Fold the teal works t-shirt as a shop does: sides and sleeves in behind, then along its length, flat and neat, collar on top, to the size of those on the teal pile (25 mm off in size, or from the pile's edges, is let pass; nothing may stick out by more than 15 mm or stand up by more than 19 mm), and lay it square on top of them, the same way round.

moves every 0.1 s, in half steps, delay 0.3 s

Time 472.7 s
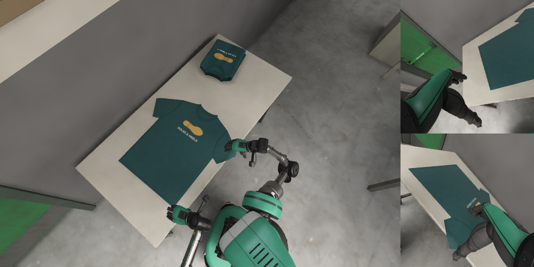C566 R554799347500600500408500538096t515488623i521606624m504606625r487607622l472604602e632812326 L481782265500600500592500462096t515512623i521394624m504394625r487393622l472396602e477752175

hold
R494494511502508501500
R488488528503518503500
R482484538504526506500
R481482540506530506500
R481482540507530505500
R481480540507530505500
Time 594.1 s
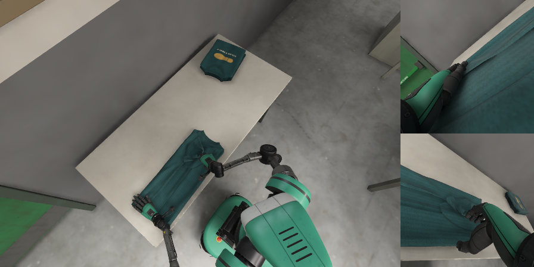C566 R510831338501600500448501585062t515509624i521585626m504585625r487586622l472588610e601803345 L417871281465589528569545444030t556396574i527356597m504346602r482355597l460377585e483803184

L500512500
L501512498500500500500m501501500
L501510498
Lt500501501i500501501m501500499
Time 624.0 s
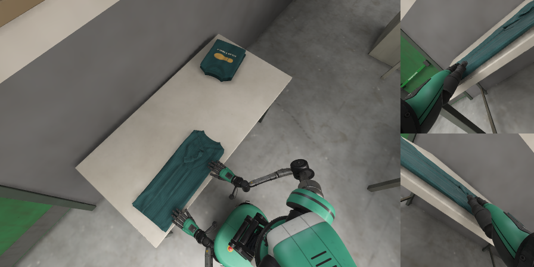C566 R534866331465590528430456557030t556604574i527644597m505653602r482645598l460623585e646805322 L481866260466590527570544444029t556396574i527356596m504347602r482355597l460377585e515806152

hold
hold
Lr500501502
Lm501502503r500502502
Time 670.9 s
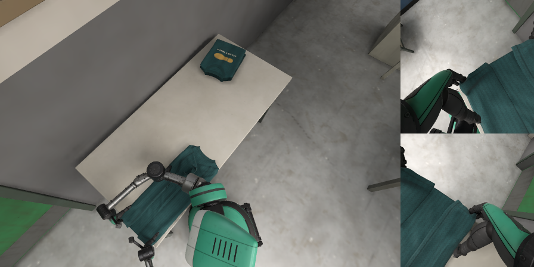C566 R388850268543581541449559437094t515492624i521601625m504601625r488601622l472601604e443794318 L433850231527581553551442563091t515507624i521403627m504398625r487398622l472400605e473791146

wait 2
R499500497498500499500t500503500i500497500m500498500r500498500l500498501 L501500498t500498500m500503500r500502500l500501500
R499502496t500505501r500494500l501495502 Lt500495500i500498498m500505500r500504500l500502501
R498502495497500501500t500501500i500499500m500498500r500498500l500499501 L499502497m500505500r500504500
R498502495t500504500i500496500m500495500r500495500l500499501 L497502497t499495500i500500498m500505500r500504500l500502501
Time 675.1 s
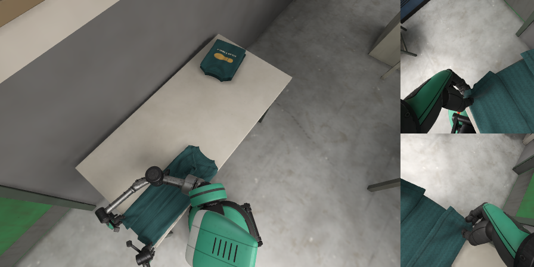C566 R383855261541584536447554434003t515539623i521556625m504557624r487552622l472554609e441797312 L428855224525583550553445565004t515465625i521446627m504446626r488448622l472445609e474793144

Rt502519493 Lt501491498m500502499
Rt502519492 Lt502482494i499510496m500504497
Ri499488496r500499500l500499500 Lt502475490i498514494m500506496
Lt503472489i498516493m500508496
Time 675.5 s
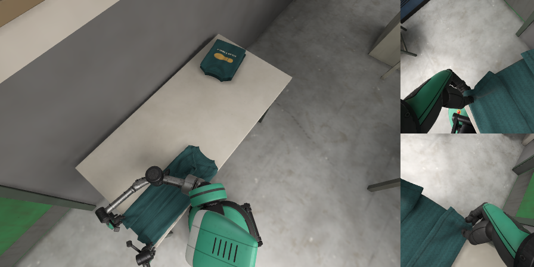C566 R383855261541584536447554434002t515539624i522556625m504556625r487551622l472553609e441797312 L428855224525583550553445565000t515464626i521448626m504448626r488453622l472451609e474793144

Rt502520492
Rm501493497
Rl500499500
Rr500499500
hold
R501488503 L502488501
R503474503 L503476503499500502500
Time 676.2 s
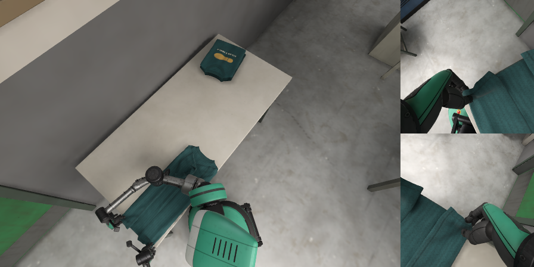C566 R383855261541584536447554434002t515538624i522556626m504556625r487550622l472552609e441797312 L428855224525583550553445565000t513462625i517447626m503449625r488454622l472451609e474793144

R506464506499500502500 L504466506497500503500
R508460507 L506462506497500503500e497474503
R507458509499500504500 L508458507497500503500
R507456509497500503500 L507456509497500503500
R510456512497500503500e508480524 L509456512497500503500
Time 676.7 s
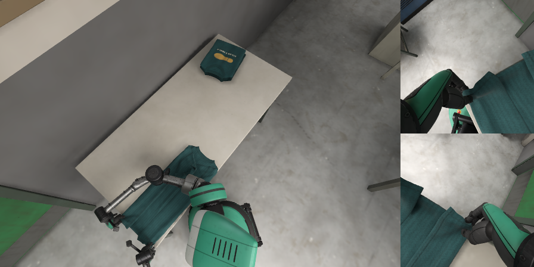C566 R384850262540584536447553434002t515539624i522556626m504556625r487549622l472551609e442795315 L429850225524584549553447566000t513462625i517447626m503449625r488454622l472451609e474790144

R512454513495500502500e509478527 L510454512494498504500
R514454516494500504500 L514454514494500504500
R515454516494498504500 L515454516494500504500
R517452517492498505500 L515452518494500506500
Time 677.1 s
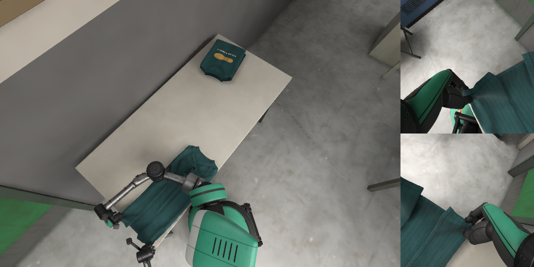C566 R386841264538586534446550433002t515539624i522556626m504556625r487549622l472551609e443791320 L430841227521586547554450567000t513462625i517447626m503449625r488454622l472451609e473785146

R517454519492500505500 L519454519492498505500
R518454521494500506500 L519454519492500505500
R519454519494500504500 L519456519494500506500e494468521
R519456519492500504500 L519456519494500506500e496464524
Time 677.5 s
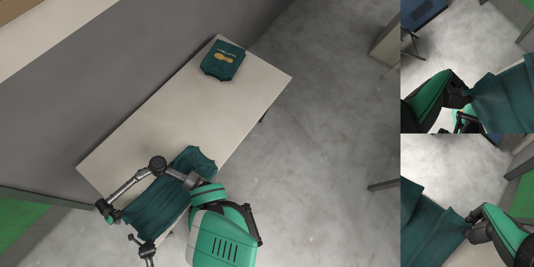C566 R389831268534589529444544430002t515539624i522556626m504556625r487549622l472551609e447789327 L433831230517589542556456570000t513462625i517447626m503449625r488454622l472451609e471779149

R519458519492498504500 L519456519494500504500
R518458521494498506500i499487495 L518458521494500504500
R520462520494500506500 L519462519492498505500e499462527
R520462520494500504500 L519462519492498505500e505446527
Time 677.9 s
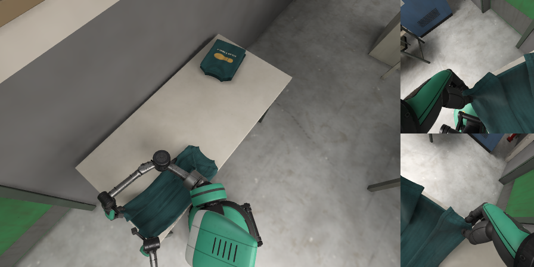C566 R392822272530592525443538428002t515539624i522556626m504556625r487549622l472551609e451786334 L437822234513592537558462573000t513462625i517447626m503449625r488454622l472451609e470772154

R519464519494500504500e512492515 L519464519494500504500e509440527
R517466519494500504500m500493497e522490523 L519468519494500504500e512442526
R519472519494500504500 L517472519494500504500e509458527
R515472516494498504500 L515472518494500504500e508466524
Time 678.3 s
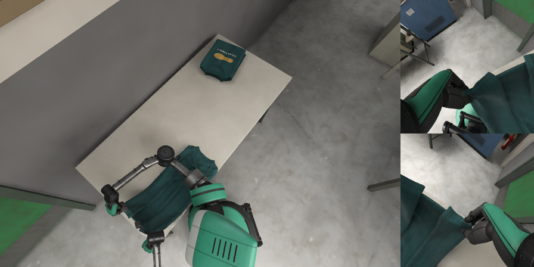C566 R396814276527594521442533426002t516539624i522556626m504556625r487549622l472551609e456785339 L441814238510594532558468575000t513462625i517447626m503449625r488454622l472451609e471762160

R514478516495498502500 L514476516497500503500e510468519
R509484510 L509484510497500501500e509476512
Le502492505
hold
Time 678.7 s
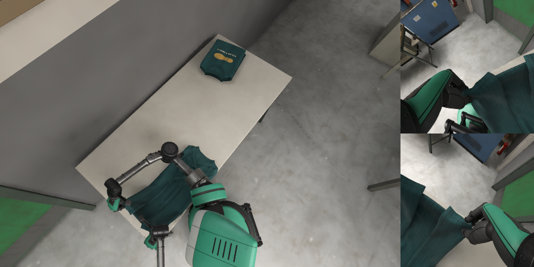C566 R400808280523596517441527424002t516539624i522556626m504556625r487549622l472551609e460784344 L444808242507596529559473576000t513462625i517447626m503449625r488454622l472451609e473754165

hold
hold
hold
L502498501
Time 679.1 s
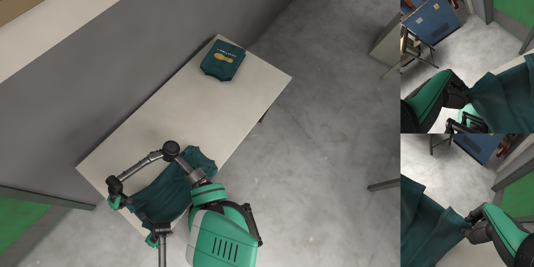C566 R400807280523596516441527424002t516539624i522556626m504556625r487549622l472551609e461783344 L445807243506596528559474576000t513462625i517447626m503449625r488454622l472451609e474753166

hold
hold
L500498500
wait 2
L502498501499500502500
B499499500
B496497500
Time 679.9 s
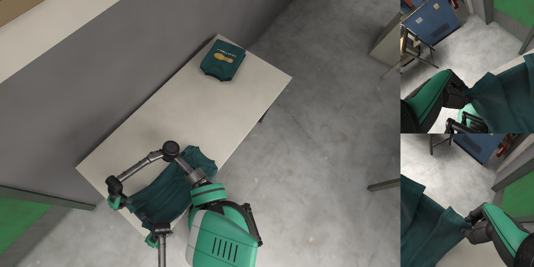C566 R400807280523596516441527424002t516539624i522556626m504556625r487549622l472551609e461783344 L445807243506596528559474576000t513462625i517447626m503449625r488454622l472451609e474753166

L500500500 B490493500
B483489500
B476484500
B471481500
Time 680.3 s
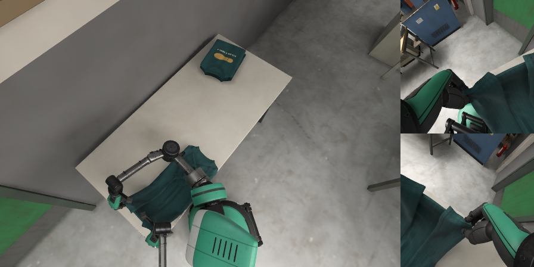C566 R401807282523596516441527424002t516539624i522556626m504556625r487549622l472551609e462783346 L446807244506596528559474576000t513462625i517447626m503449625r488454622l472451609e475753168

R505498504 B467477501
B463474501
B459472500
B455471500
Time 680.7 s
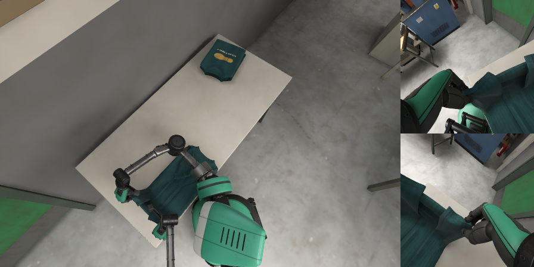C566 R411807292523596516441527424002t516539624i522556626m504556625r487549622l472551609e472783356 L456807255506596528559474576000t513462625i517447626m503449625r488454622l472451609e485753178

B453469500
B452467501
B452467501
B453468501
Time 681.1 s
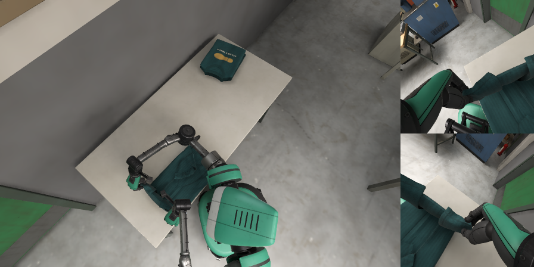C566 R426807309523596516442527423002t516539624i522556626m504556625r487549622l472551609e487783372 L471807271506596528559474576000t513462625i517447626m503449625r488454622l472451609e500753194

B455469500
B456470500
B459472500
B463475500
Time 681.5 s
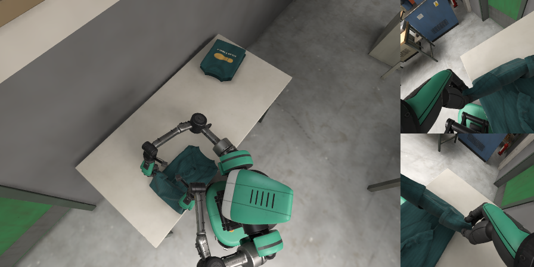C566 R442807327523596516442527423002t516539624i522556626m504556625r487549622l472551609e502783391 L487807290506596527559475577000t513462625i517447626m503449625r488454622l472451609e516753212

B468478500
B472482500
R497500497500500500500 B478485501
B484489500
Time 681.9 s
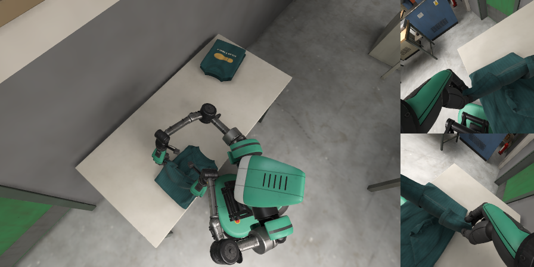C566 R455807342523596516442527423002t516539624i522556626m504556625r487549622l472551609e515783405 L500807304505596527559475577000t513462625i517447626m503449625r488454622l472451609e529753227

B490493500
hold
hold
B500500500
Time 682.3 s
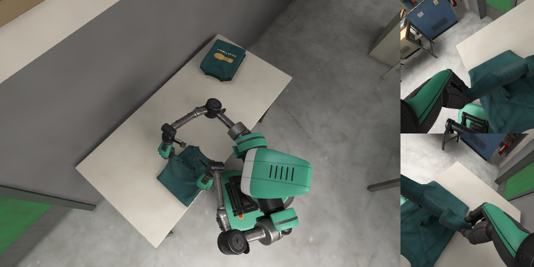C566 R461807349523596516442526423002t516539624i522556626m504556625r487549622l472551609e521783412 L506807311505596527559475577000t513462625i517447626m503449625r488454622l472451609e535753234

hold
hold
hold
hold
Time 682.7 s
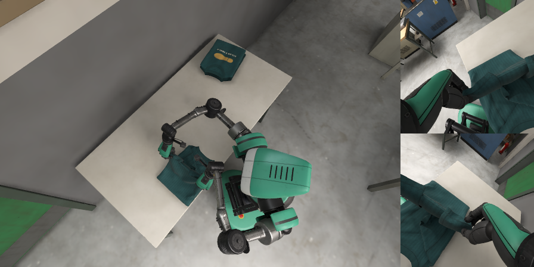C566 R461807348523596516442527423002t516539624i522556626m504556625r487549622l472551609e521783412 L505807310506596528559474577000t513462625i517447626m503449625r488454622l472451609e535753234

hold
hold
hold
hold
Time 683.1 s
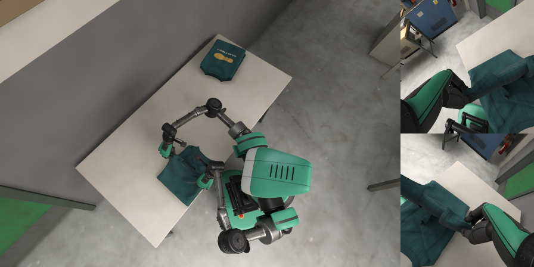C566 R461807348523596516442527423002t516539624i522556626m504556625r487549622l472551609e521783412 L506807311506596528559475577000t513462625i517447626m503449625r488454622l472451609e535753234

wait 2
R499500497 L499500497 B499499500
R495500496 L496500494 B498498500
R496498494 L496498494 B496498500
R496498494 L494498494 B495497501
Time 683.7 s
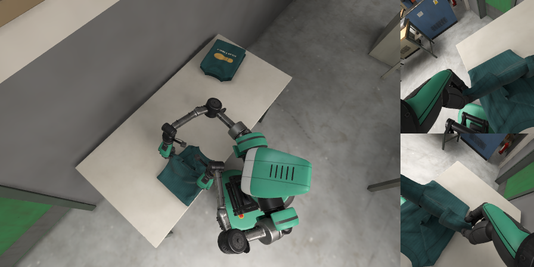C566 R461807348523596516442527423002t516539624i522556626m504556625r487549622l472551609e521783412 L506807311506596528559475577000t513462625i517447626m503449625r488454622l472451609e535753234

R495498492 L493498491 B494496501
R491498490 L491500490 B494496501
R487500489 L489500490 B493496500
R488500487 L488500487 B492495501
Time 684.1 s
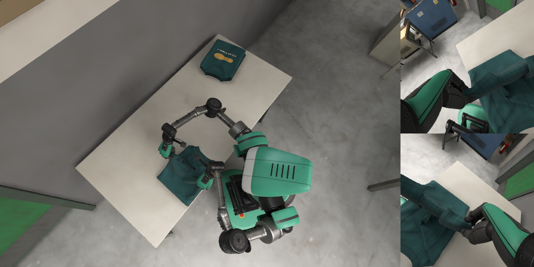C566 R461807348523596516442527423002t516539624i522556626m504556625r487549622l472551609e521783412 L506807311506596528559474577000t513462625i517447626m503449625r488454622l472451609e537753234

R488498485 L486498484 B491494501
R488498487 L486498484 B491493501
R485498484 L485498484 B490493501
R483500483500502500500 L483500483500502500500 B489493501
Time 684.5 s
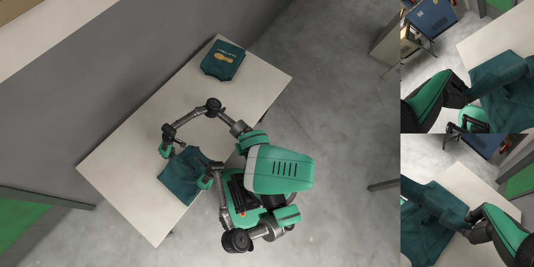C566 R461807348523596516442527423002t516539624i522556626m504556625r487549622l472551609e521783412 L506807310506596528559474577000t513462625i517447626m503449625r488454622l472451609e540754235

R481500481 L481500481 B488492501
R481498481 L482498479 B488492501
R481498481499500502500 L481498481 B487492502
R480500480 L480500480 B487491501
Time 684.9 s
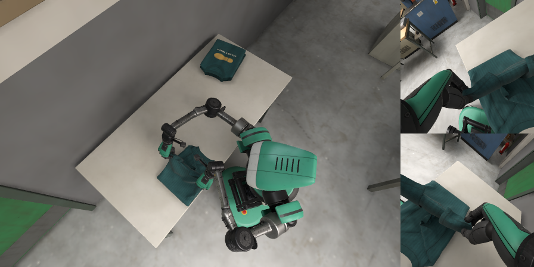C566 R461807348523596516442527424002t516539624i522556626m504556625r487549622l472551609e521783412 L505807311506596528559474576000t513462625i517447626m503449625r488454622l472451609e544755236

R480500478 L478500477 B486490501
R480498480 L478500477 B486491501
R478498479 L478500477 B486491502
R479498475 L477498475 B486490502
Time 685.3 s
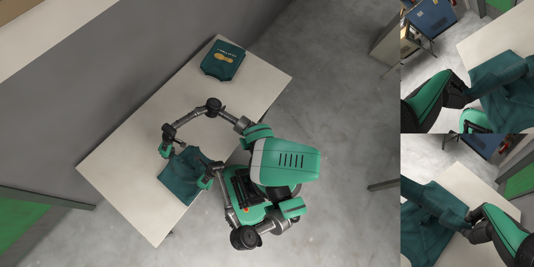C566 R461807348523596516442526423002t516539624i522556626m504556625r487549622l472551609e521783412 L505807311506596528559474577000t513462625i517447626m503449625r488454622l472451609e549756238

R479500475 L477498475500502500500 B485490502
R478500479500502500500 L477498477e506498489 B485490501
R478498479 L478498477 B485490501
R478498477 L478498477 B486490502
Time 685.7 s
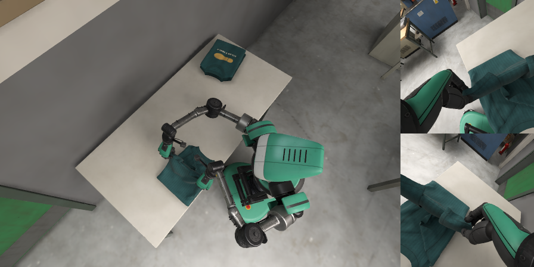C566 R461807348523596516442527423002t516539624i522556626m504556625r487549622l472551609e522782411 L505807311506596528559474577000t513462625i517447626m503449625r488454622l472451609e555758240

R478500477 L477500477 B486491502
R478500477 L477500477 B486491501
R478500477 L478500477 B486491501
R480498480 L482498479 B487491502
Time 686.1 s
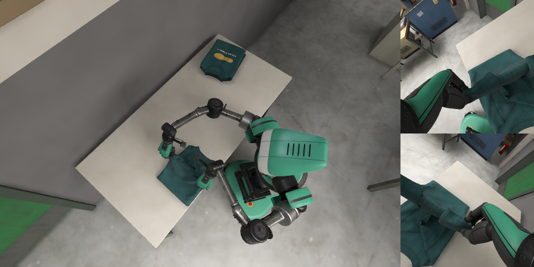C566 R461807348523596516442527423002t516539624i522556626m504556625r487549622l472551609e524781410 L505807311506596528559474577000t513462625i517447626m503449625r488454622l472451609e562758243

R481498481499502502500 L482500479 B487491502
R481498481 L480500478499502502500 B487492501
R481498481 L480500480 B488492501
R483498481 L483498481 B489493501
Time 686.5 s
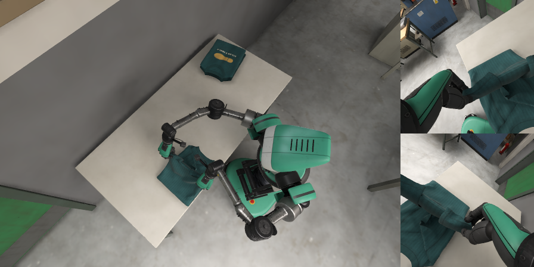C566 R461807348523596516441526423002t516539624i522556626m504556625r487549622l472551609e526780408 L506807311506596528558474577000t513462625i517447626m503449625r488454622l472451609e567759247

R485500484 L483500483 B490493501
R484500486 L485500484 B490494501
R486498486 L486498486 B491494501
R488498485 L488498487500500500500 B491494501
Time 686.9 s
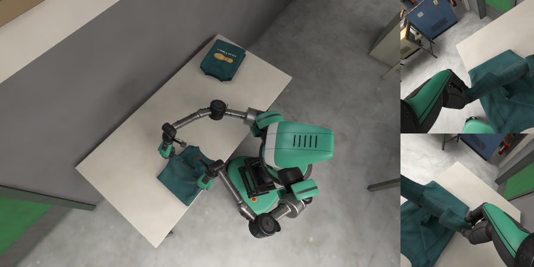C566 R461807348523596516442526423002t516539624i522556626m504556625r487549622l472551609e528779406 L506807311505596528559475577000t513462625i517447626m503449625r488454622l472451609e571760249

R490498488 L490498488 B492495501
R491500490 L491500490 B493496501
R493500491 L493500491 B495496500
R493500491 L493500491 B496496500
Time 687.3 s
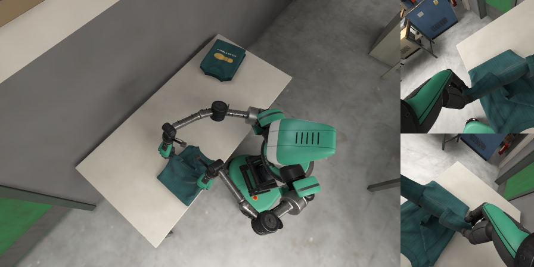C566 R461807348523596516442526423002t516539624i522556626m504556625r487549622l472551609e530778403 L506807311505596528559475577000t513462625i517447626m503449625r488454622l472451609e574761252

R493500495 L494500494 B497497500
R495498496 L497500497 B497499500
L499498497
Le501492504
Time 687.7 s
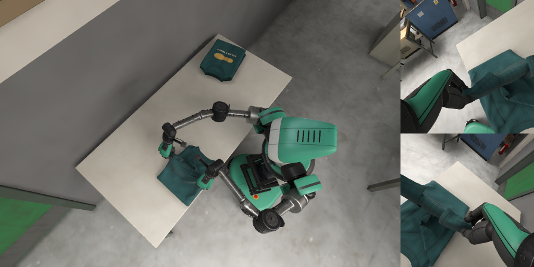C566 R461807348523596516442526423002t516539624i522556626m504556625r487549622l472551609e531778402 L505807311505596528559475577000t513462625i517447626m503449625r488454622l472451609e576761254

Re499492502
hold
R499498502
hold
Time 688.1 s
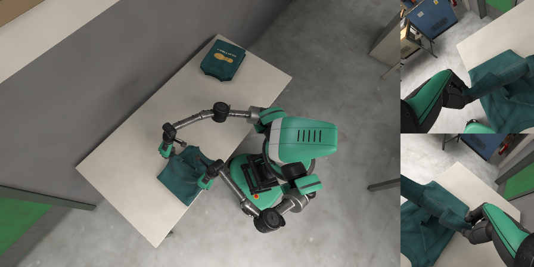C566 R461807348522596516442526423002t516539624i522556626m504556625r487549622l472551609e531777401 L506807311505596528559475577000t513462625i517447626m503449625r488454622l472451609e576760254

hold
hold
hold
hold
R501498503494500504500 L504498501494500504500
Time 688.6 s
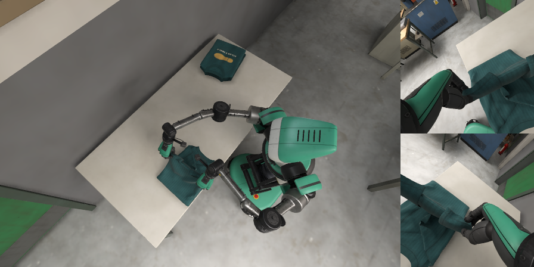C566 R461807348522596516442526423002t516539624i522556626m504556625r487549622l472551609e531776402 L506807311505596528559475577000t513462625i517447626m503449625r488454622l472451609e577760254

R503498503488500510500 L504498501488500509500
R504498508483500513500 L505498504485500512500
R505498508481500512500 L507498505483500513500
R504498506481500512500 L507498505480500514500
R504500506480500514500 L507498505480498514500
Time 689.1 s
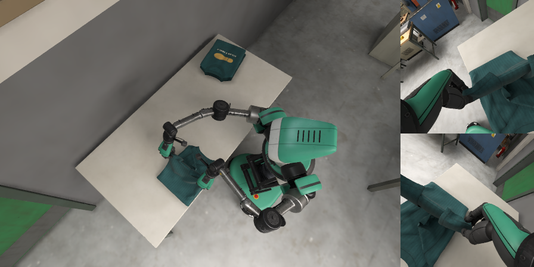C566 R461807348518598510441519422002t516539624i522556626m504556625r487549622l472551609e532779409 L506807311501597523560481578000t513462625i517447626m503449625r488454622l472451609e577759255

R506500506480500514500 L507498505482498515500
R505500508480500514500 L507500505480500514500
R505498508479500516500 L507500505479500516500
R505500508479500516500 L507500505479500516500
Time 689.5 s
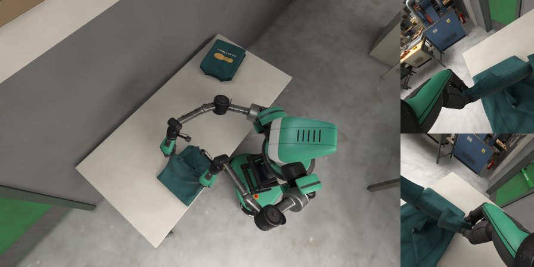C566 R461807349508600496440502420002t516539624i522556626m504556626r487549622l472551609e535784421 L507807311491599509560498580000t513462625i517447626m503449625r488454622l472451609e576756258

R506500506477498515500 L507498505479500516500e499480525
R506502506477498515500 L507500505479498516500
R508502507479500516500 L506502506479498516500
R508502507480500514500 L506502506480500514500
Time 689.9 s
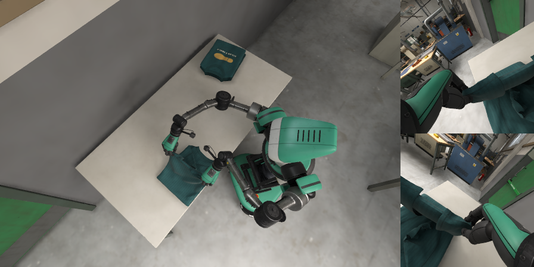C566 R462807350497598482441483421002t516540624i523556626m504556626r487549622l472551609e539790431 L507807311480598494559517579000t513462625i517447626m503449625r488454622l472451609e576753262

R506504506480500514500 L506502506480500514500
R506504506480500514500e526514533 L506502506480500514500
R506504506480500514500 L507504505480500514500
R506504506480498514500 L507504505482500515500
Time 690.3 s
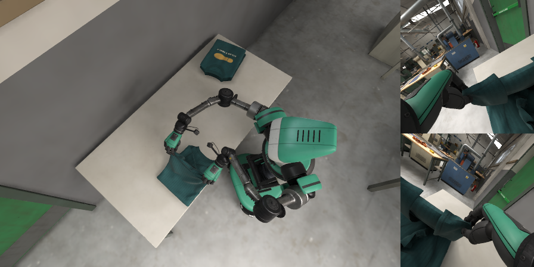C566 R463807351486593467444465425002t516540624i523557626m504556626r487549622l472551609e544795439 L508807312470593479556535575000t513462625i517447626m503449625r488454622l472451609e575751268

R504506506483498513500 L506506506483500513500
R504506506485500512500 L506504506483498511500
R505504504486500510500 L505506504485498512500
R505504504486500510500 L505504504488500510500
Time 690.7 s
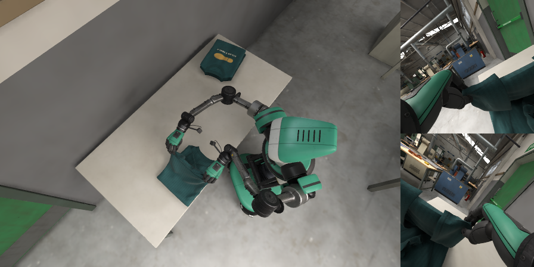C566 R464808352477586454449449431002t516540623i523557626m503557626r487549622l472551609e549798444 L509808313460585467551551569000t513462625i517447626m503449625r488454622l472451609e573750274

hold
L502500501497500501500
R500498500
hold
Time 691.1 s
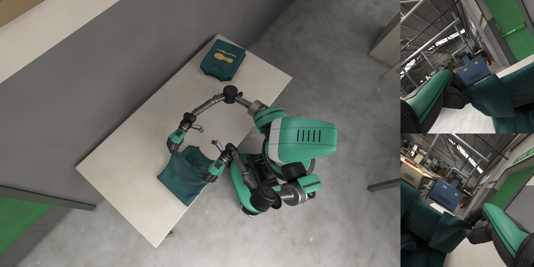C566 R464809353471579446453439436002t516540623i523557626m503557626r487549622l472551609e552800447 L510809313454579458547561564000t513462625i517447626m503449625r488454622l472451609e572751278

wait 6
L500498500
R499500497 L499498497 B499499500
R496500494 L496498494 B497498500
R494498494 L493500491 B495497500
R493496491 L491498490 B493496500
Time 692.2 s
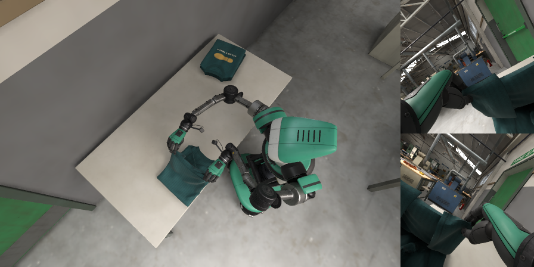C566 R464809353471579446453439437002t516540623i523557626m503557626r487549622l472551609e552801447 L510809313454578458547561564000t513462625i517447626m503449625r488454622l472451609e572751278

R490498488 L490498488 B492494501
R486498484 L488500485 B491493501
R485498482 L485500482e505494491 B490493501
R483500481 L481500481 B488492501
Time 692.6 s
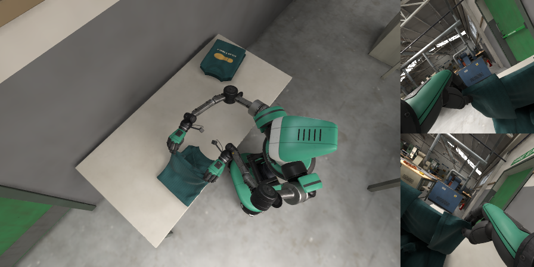C566 R464809353471579446453439436002t516540623i523557626m503557626r487549622l472551609e552801447 L510809313454578458547561564000t513462625i517447626m503449625r488454622l472451609e574751279

R482498479 L482496479 B487491501
R481498481499502502500 L482498479499502502500 B487491501
R481498481 L482498479 B487491500
R481500476 L481500476 B487491500
